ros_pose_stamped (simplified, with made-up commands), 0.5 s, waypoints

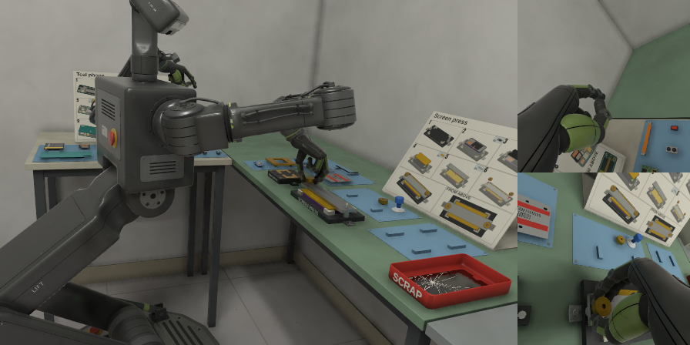R 475 -142 52, 1 0 -100, 75 -66 1, 20, tips 15 29 124, 24 63 125, 6 65 125, -10 42 56, -22 42 51. L 328 469 230, 31 15 -94, -85 -39 -34, 0, tips 33 -78 94, 29 -110 121, 5 -40 64, -10 -37 59, -22 -38 55. Base. Camera -331 -1019 403, 55 78 -28, 83 -55 8
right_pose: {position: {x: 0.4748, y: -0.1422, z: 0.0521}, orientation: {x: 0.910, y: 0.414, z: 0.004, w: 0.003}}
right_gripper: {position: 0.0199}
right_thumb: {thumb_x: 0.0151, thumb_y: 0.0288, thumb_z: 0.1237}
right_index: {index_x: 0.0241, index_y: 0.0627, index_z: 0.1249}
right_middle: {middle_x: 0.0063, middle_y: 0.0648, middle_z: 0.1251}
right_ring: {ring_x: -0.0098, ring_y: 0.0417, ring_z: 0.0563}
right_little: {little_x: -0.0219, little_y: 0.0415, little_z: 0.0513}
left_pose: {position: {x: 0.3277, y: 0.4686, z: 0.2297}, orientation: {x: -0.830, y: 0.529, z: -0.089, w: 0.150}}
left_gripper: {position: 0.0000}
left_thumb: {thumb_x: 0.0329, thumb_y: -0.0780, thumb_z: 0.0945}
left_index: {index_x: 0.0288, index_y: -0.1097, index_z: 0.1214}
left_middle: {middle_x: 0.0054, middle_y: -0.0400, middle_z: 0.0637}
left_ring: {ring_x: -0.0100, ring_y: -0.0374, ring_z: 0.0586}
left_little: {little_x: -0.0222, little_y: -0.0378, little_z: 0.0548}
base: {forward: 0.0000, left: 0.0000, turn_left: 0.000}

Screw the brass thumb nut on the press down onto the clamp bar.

right_pose: {position: {x: 0.4728, y: -0.1420, z: 0.0533}, orientation: {x: 0.996, y: -0.090, z: 0.004, w: 0.007}}
right_gripper: {position: 0.0186}
right_thumb: {thumb_x: 0.0153, thumb_y: 0.0282, thumb_z: 0.1238}
right_index: {index_x: 0.0238, index_y: 0.0634, index_z: 0.1251}
right_middle: {middle_x: 0.0059, middle_y: 0.0650, middle_z: 0.1250}
right_ring: {ring_x: -0.0099, ring_y: 0.0426, ring_z: 0.0559}
right_little: {little_x: -0.0214, little_y: 0.0410, little_z: 0.0515}
left_pose: {position: {x: 0.3276, y: 0.4687, z: 0.2298}, orientation: {x: -0.830, y: 0.529, z: -0.089, w: 0.149}}
left_thumb: {thumb_x: 0.0332, thumb_y: -0.0778, thumb_z: 0.0951}
left_index: {index_x: 0.0288, index_y: -0.1096, index_z: 0.1212}
left_middle: {middle_x: 0.0054, middle_y: -0.0399, middle_z: 0.0637}
left_ring: {ring_x: -0.0100, ring_y: -0.0374, ring_z: 0.0585}
left_little: {little_x: -0.0220, little_y: -0.0379, little_z: 0.0548}
